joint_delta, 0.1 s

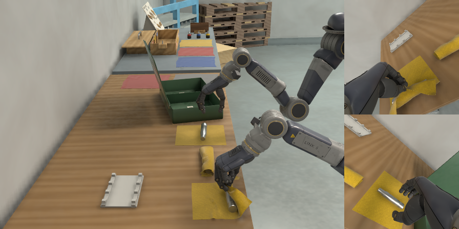R joints -23 42 16 92 -15 -95 1, 575 -116 952, -1 0 -100, 100 0 -1, 50, tips 15 14 124, 21 79 126, 4 79 125, -12 80 122, -28 81 109. L joints 59 39 -52 95 31 -78 5, 543 339 893, 4 0 -100, -100 -4 -4, 0, tips 14 -44 125, 23 -51 126, 6 -50 127, -10 -43 56, -22 -42 51. Torso joints 564. Base. Camera 621 1350 1542, 7 -92 -38, -100 -6 -4

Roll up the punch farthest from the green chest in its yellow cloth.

R500500500500500500500501t500500500i500500500m500500500r500500500l501500500 L455553511437526456516500t505465482i496517491m498520488r500500500l500500500 B500500500
